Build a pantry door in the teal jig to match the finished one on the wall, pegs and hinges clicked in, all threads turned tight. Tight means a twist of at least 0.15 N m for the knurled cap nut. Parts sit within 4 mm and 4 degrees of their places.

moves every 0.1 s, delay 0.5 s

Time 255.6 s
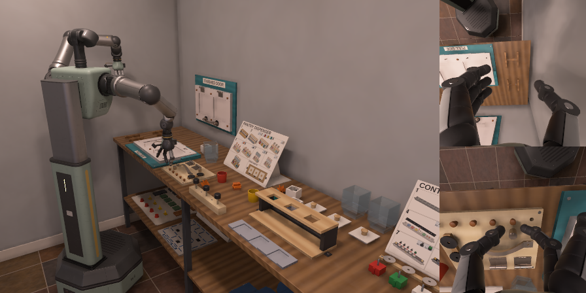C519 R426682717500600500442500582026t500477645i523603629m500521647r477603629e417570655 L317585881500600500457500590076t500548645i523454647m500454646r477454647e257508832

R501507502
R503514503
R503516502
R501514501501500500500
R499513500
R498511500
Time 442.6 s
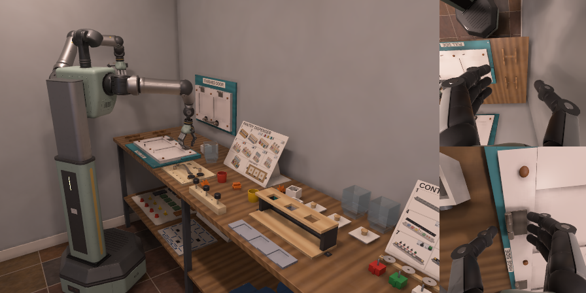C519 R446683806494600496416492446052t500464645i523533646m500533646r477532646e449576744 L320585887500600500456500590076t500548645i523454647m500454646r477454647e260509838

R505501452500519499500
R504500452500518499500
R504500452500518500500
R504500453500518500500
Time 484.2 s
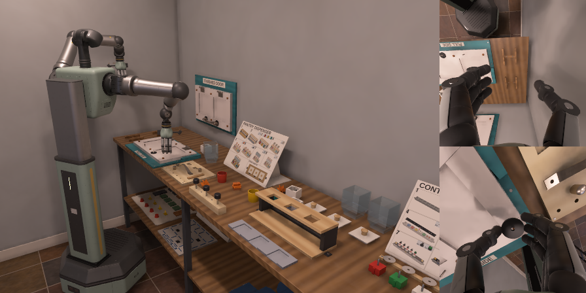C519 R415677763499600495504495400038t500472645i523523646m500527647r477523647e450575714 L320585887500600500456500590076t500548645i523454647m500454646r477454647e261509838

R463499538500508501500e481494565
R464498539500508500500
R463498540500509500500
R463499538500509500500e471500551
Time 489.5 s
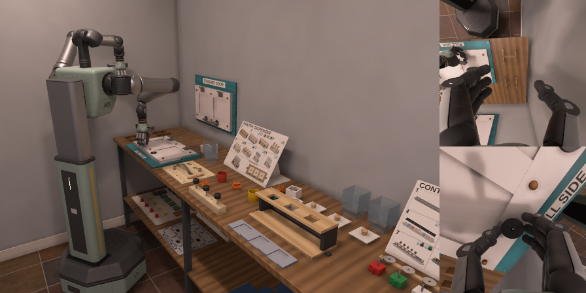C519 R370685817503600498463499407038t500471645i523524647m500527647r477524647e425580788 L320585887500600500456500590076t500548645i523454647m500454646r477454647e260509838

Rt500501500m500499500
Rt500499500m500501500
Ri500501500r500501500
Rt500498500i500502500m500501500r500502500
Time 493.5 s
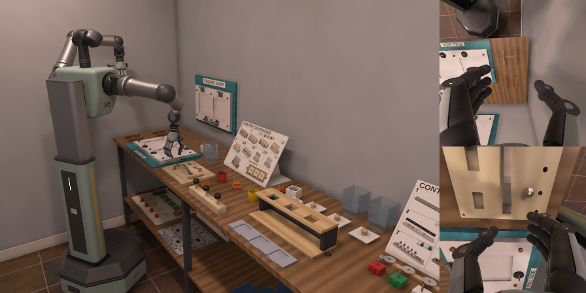C519 R435677737497600498424497435051t500465645i523533647m500534647r477533647e432572673 L320585887500600500456500590076t500548645i523454647m500454646r477454647e261509838

hold
hold
hold
hold
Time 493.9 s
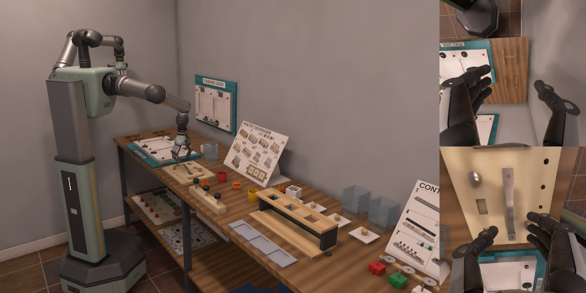C519 R448677720497600498418497443051t500465645i523533647m500534647r477533647e422571663 L320585887500600500456500590076t500548645i523454647m500454646r477454647e261509838

hold
R498499500
hold
hold
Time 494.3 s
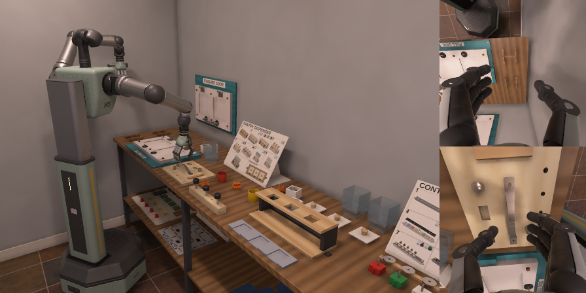C519 R449677719497600498417496444051t500465645i523533647m500534647r477533647e422571662 L320585887500600500456500590076t500548645i523454647m500454646r477454647e261509839

hold
R498503500500501500500t500504500i500496500m500496500r500496500
R498506501t500507500i500493500m500493500r500493500
R498508502500501500500t500510500i500495500m500490500r500495500
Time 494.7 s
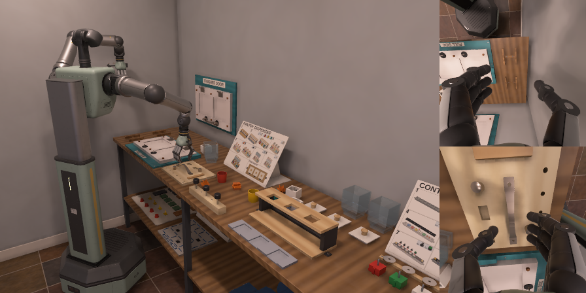C519 R449677719497600498417497444051t500465645i523533647m500534647r477533647e422571662 L320585887500600500456500590076t500548645i523454647m500454646r477454647e261509838

R498508502t500505500i500495500m500495500r500495500
R498509501500501499500t500506500i500495500m500495500r500495500
R498511500500501499500t500503499i500498500m500499500r500498500
R498513501t500509498i500495499m500495499r500495499
R498513500t500502500i500498500m500498500r500498500
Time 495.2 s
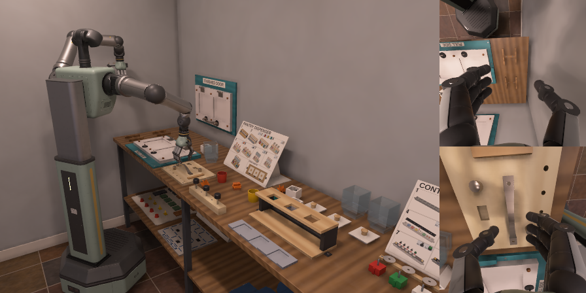C519 R449679720497600498417496445044t500468645i523529647m500530647r477529647e423571663 L320585887500600500456500590076t500548645i523454647m500454646r477454647e261509838

R499507499t500506498i500496499m500496499r500496499
Rt500498500i500500501m500500501r500500501
Rt500498500
Rt500497501i500501500r500501500
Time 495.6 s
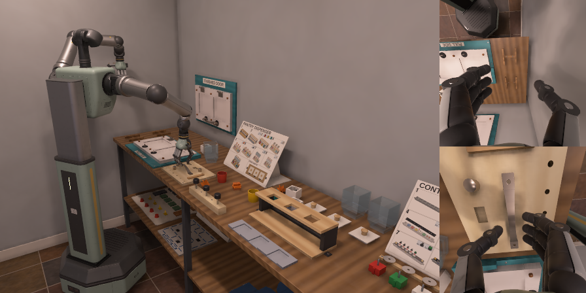C519 R449683720497600498416497446033t500474645i523524647m500524647r477525647e424571665 L320585887500600500456500590076t500548645i523454647m500454646r477454647e261509838

R499499500t500500501i500498500m500498500r500498500
Rt500503501i500494500m500494500r500494500
Ri500495500r500495500
Rt500504501i500494500m500494500r500495500
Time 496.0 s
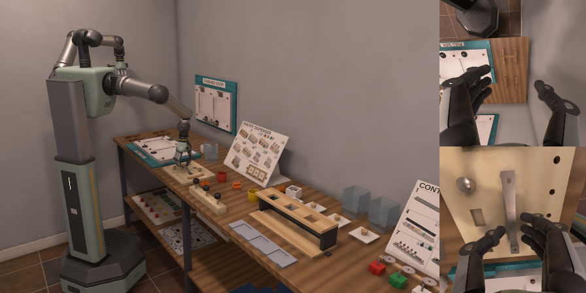C519 R449687720497600498416497446025t500478644i523522646m500521646r477522646e426572666 L320585887500600500456500590076t500548645i523454647m500454646r477454647e261509838

Rt500505500i500494500m500494500r500494500
Rt500505500i500494500m500494500
Rt500506500i500494500m500494500r500494500
Rt500505500i500494500m500494500r500494500
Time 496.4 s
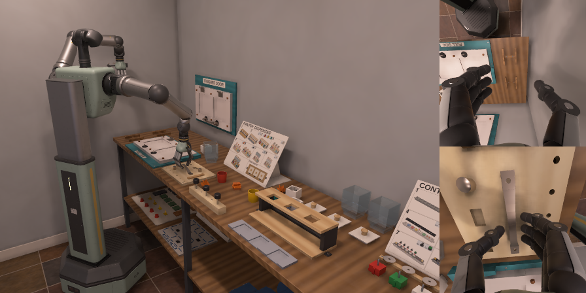C519 R449687720497600498416497446024t500477645i523520647m500519647r477520647e426572666 L320585887500600500456500590076t500548645i523454647m500454646r477454647e261509838

Rt500505500i500494500m500493500r500494500
Rt500505498i500497499m500496499r500497499
Rt500515493i500493496m500492496r500493496
Rt500525487i500489494m500488493r500489494
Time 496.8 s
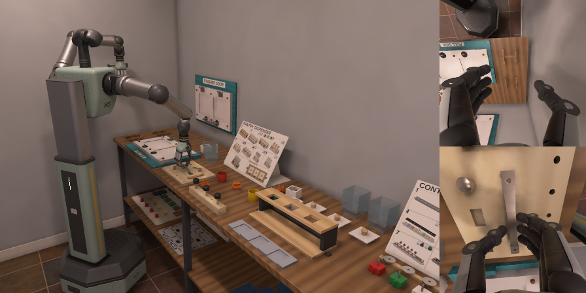C519 R449687720497600498416497446013t500482645i523513647m500513647r477514647e426572666 L320585887500600500456500590076t500548645i523454647m500454646r477454647e261509838

R499498499t500527486i500487494m500486493r500487494e499503499
R499489499t500526486i500486494e496502496
R498479500e493500493
R496471502r500486494
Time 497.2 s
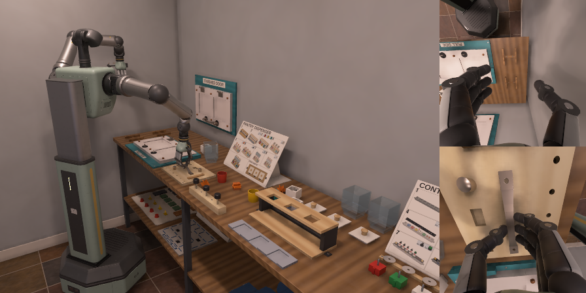C519 R449687720497600498416497446008t500484646i523510647m500510648r477511647e426572666 L320585887500600500456500590076t500548645i523454647m500454646r477454647e261509838

R492469506m500485493
R483478516e506493505
R474489527e516493515
R467495535
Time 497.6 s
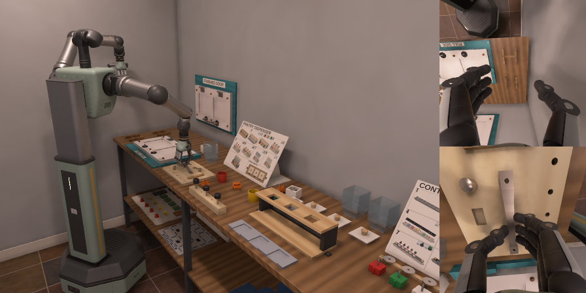C519 R449684720497600498416497446006t500486645i523510647m500510647r477510646e425572665 L320585887500600500456500590076t500548645i523454647m500454646r477454647e261509838

R463497539
R462498539500500501500
R461497539
R461497539
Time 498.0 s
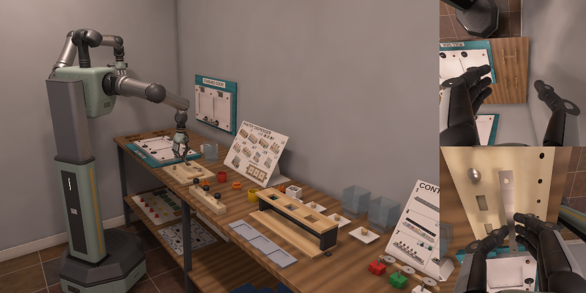C519 R444674725498600498416497446006t500486645i523510647m500510647r477510646e423570664 L320585887500600500456500590076t500548645i523454647m500454646r477454647e261509838

R461497539
R462497539
R462497539
R462497539e516504575
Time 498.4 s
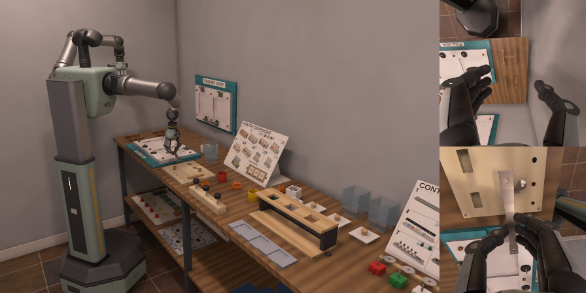C519 R428673743497600498416497446006t500486645i523510647m500510647r477510646e434570676 L320585887500600500456500590076t500548645i523454647m500454646r477454647e261509839

R462497539
R463497539
R461498539
R461497539e487499575
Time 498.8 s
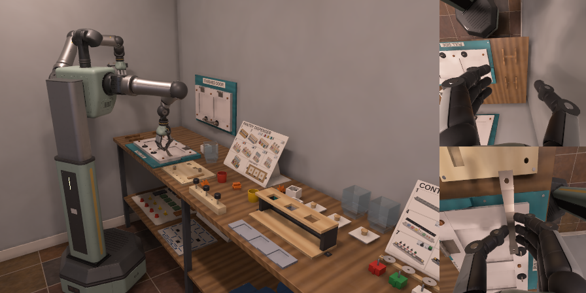C519 R412672760497600498416497446006t500486645i523510647m500510647r477510646e446572699 L320585887500600500456500590076t500548645i523454647m500454646r477454647e261509838

R462497538e481491572
R466499535e479488562
R472502529e478494548
R480506519500499501500
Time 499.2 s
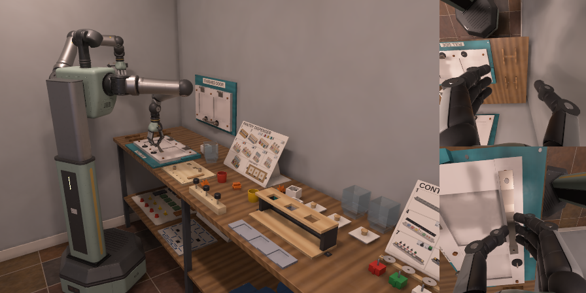C519 R396672778497600498416497446006t500486645i523510647m500510647r477510646e451574732 L320585887500600500456500590076t500548645i523454647m500454646r477454647e261509838

R490508509
R496506503
hold
hold
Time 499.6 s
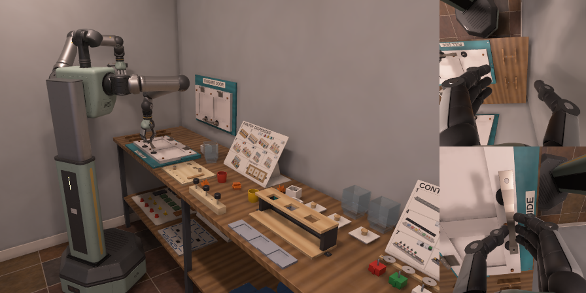C519 R381672794497600499416497446006t500486645i523510647m500510647r477510646e444572762 L320585887500600500456500590076t500548645i523454647m500454646r477454647e260509838

hold
R506499503499501501500
R512500506
R510502505499500501500
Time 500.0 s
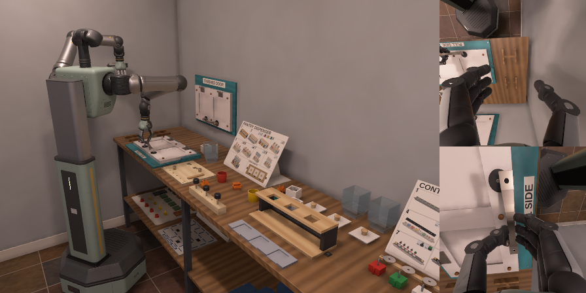C519 R377675798497600498416496445006t500486645i523510647m500510647r477510646e439573771 L320585887500600500456500590076t500548645i523454647m500454646r477454647e260508838

R504503501
R500502500
R499501499
R499501499
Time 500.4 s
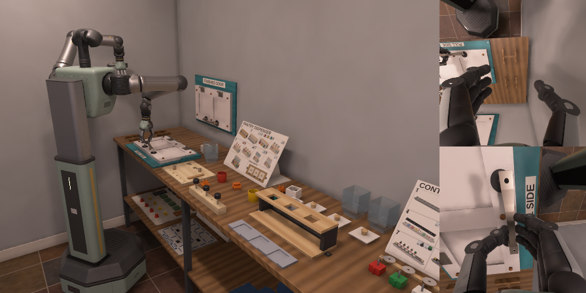C519 R379675800496600497416495446006t500486645i523510647m500510647r477510646e440573769 L320585887500600500456500590076t500548645i523454647m500454646r477454647e260508838

hold
hold
R500500500
R499500500
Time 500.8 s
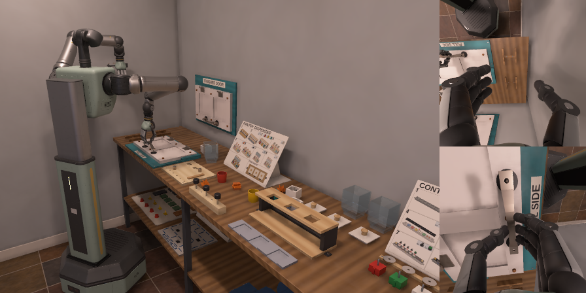C519 R381676800495600497416494446006t500486645i523510647m500510647r477510646e441574768 L320585887500600500456500590076t500548645i523454647m500454646r477454647e260508838

R498500499
hold
hold
R499500498
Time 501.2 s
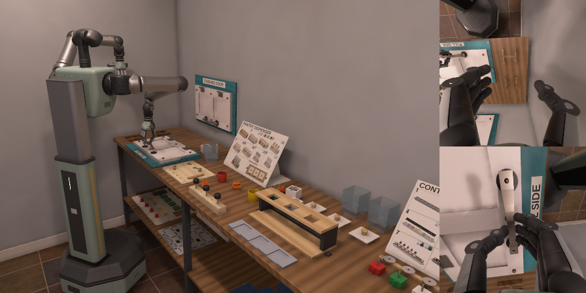C519 R381677801495600497416494446006t500486645i523510647m500510647r477510646e441574768 L320585887500600500456500590076t500548645i523454647m500454646r477454647e260508838

R500500498
hold
R500499500
hold
R499500500
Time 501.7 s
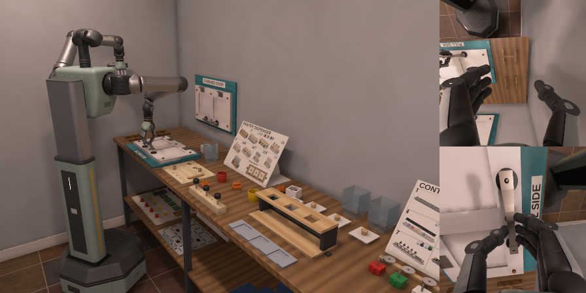C519 R380677801495600497416494446006t500486645i523510647m500510647r477510646e440574769 L320585887500600500456500590076t500548645i523454647m500454646r477454647e260508838

hold
R499500499
R499500499
hold
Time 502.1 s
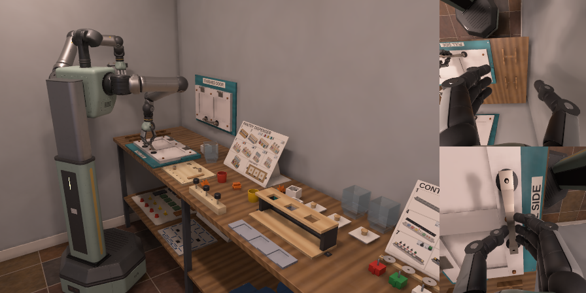C519 R381677800495600497416494446006t500486645i523510647m500510647r477510646e441574768 L320585887500600500456500590076t500548645i523454647m500454646r477454647e260508838

hold
hold
R499502499
R499506499
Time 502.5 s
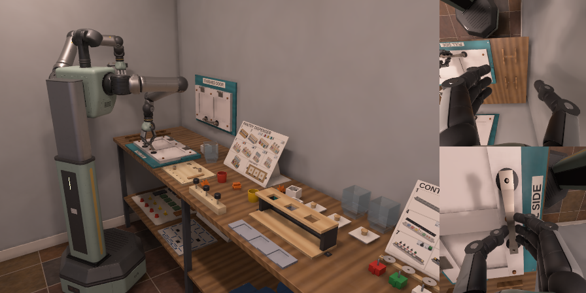C519 R381678800495600497416494446006t500486645i523510647m500510647r477510646e440575769 L320585887500600500456500590076t500548645i523454647m500454646r477454647e260508838

R500507499
R500507500
hold
hold
hold
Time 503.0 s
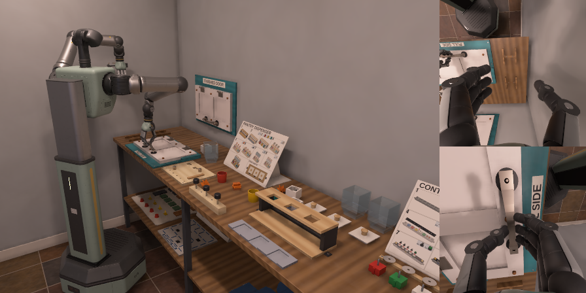C519 R380678800495600497416494446006t500486645i523510647m500510647r477510646e440575769 L320585887500600500456500590076t500548645i523454647m500454646r477454647e260508838

R499499499t500513495i500492497m500492497r500493498
Rt500499500i500499500m500499500r500499500
Ri500501500m500501500r500501500
hold
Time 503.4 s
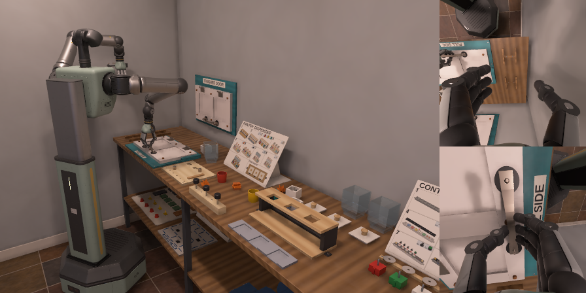C519 R381681800495600497416494446006t500486645i523510647m500510647r477510646e440577769 L320585887500600500456500590076t500548645i523454647m500454646r477454647e260508838

Rt500500499i500501499m500501499r500501499
Ri500501500m500501500r500501500
Rt500496500i500505500m500505500r500505500
Rt500491500i500510500m500511500r500509500
Rt500488500i500512500m500513500r500512500
Rt500491500
Rt500496500
hold
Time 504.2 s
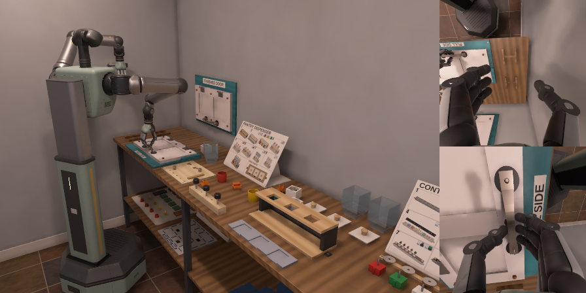C519 R381681800495600497416494446012t500483645i523513647m500513647r477513647e440577769 L320585887500600500456500590076t500548645i523454647m500454646r477454647e260508838

R499493499
R500482499
R502476496500499500500t500501500
R504476492500497500500
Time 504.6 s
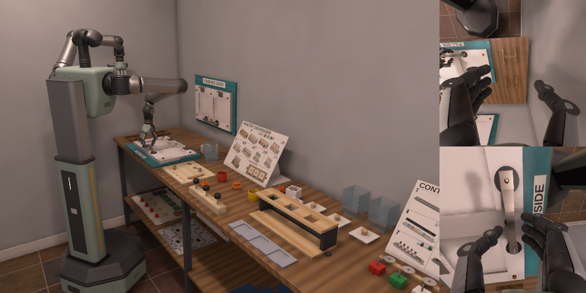C519 R381681800495600497416494446034t500473645i523524647m500524647r477524647e440577769 L320585887500600500456500590076t500548645i523454647m500454646r477454647e260508838

R510483484500492500500
R517493474500487500500e512493473
R522501467500485500500e513495465
R524503465500483500500e514499459
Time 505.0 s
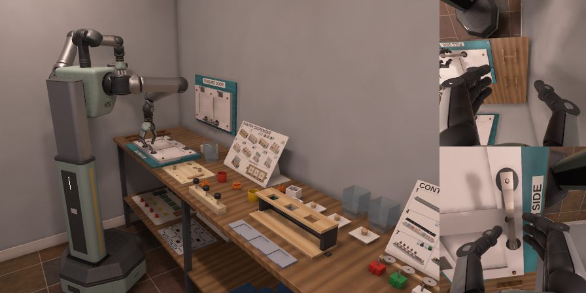C519 R381677800495600497416494445035t500472645i523525647m500525647r477525647e441575768 L320585887500600500456500590076t500548645i523454647m500454646r477454647e260508838

R524503464500482500500
R524504464500482500500
R523504464500482500500
R524504464500482499500
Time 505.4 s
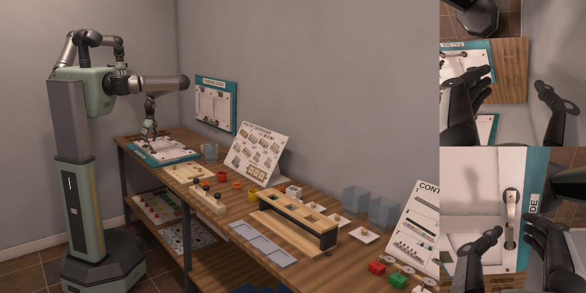C519 R386671792496600496425494434035t500473645i523525647m500525647r477525647e445570760 L320586887500600500456500590076t500548645i523454647m500454646r477454647e260509838

R524503464500482499500
R524503464500482500500
R524504464500482500500
R523504465500482499500
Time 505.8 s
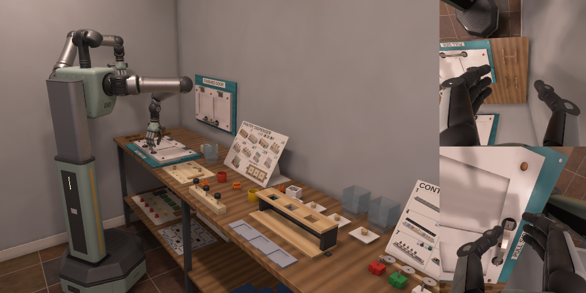C519 R399673775496600495448494415035t500473645i523525647m500525647r477525647e451571734 L320585887500600500456500590076t500548645i523454647m500454646r477454647e261509838

R523503465500482499500
R524503465500482499500
R524503464500482499500
R524503465500482499500
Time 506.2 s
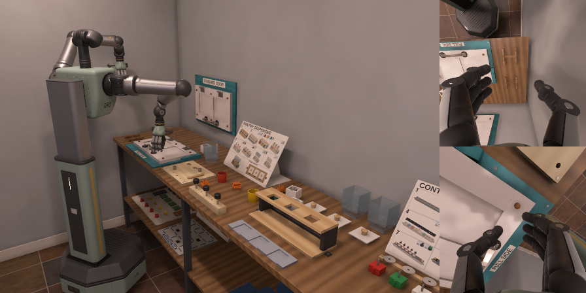C519 R410675759498600494472494404035t500473645i523525647m500525647r477525647e449573708 L320585887500600500456500590076t500548645i523454647m500454646r477454647e261509838

R524504465500481499500
R523504465500481500500
R523503466500483500500
R521502470500485499500
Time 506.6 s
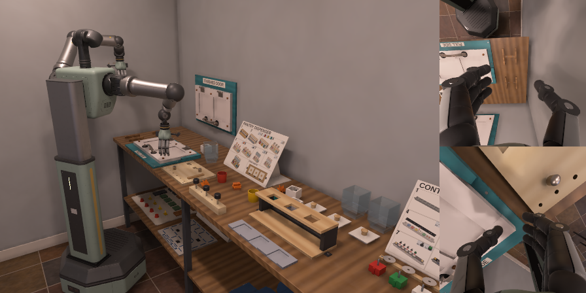C519 R420677743500600494498494400035t500473645i523525647m500525647r477525647e440574685 L320585887500600500456500590076t500548645i523454647m500454646r477454647e261509838

R514501478500488499500
R505501490
hold
hold
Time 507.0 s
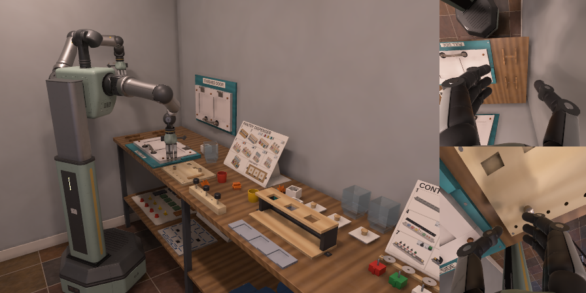C519 R430679730501600494522494403035t500473645i523525647m500525647r477525647e430573671 L320585887500600500456500590076t500548645i523454647m500454646r477454647e261509838

hold
hold
R496506498
R494513498e504503503
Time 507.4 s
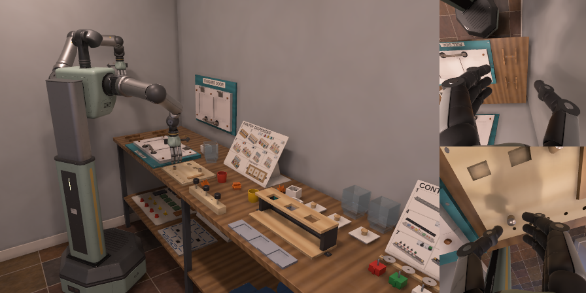C519 R435680722502600494535494406035t500473645i523525647m500525647r477525647e423571664 L320585887500600500456500590076t500548645i523454647m500454646r477454647e261509838

R495515498e504505503
R497514499
R498513499
R499511500
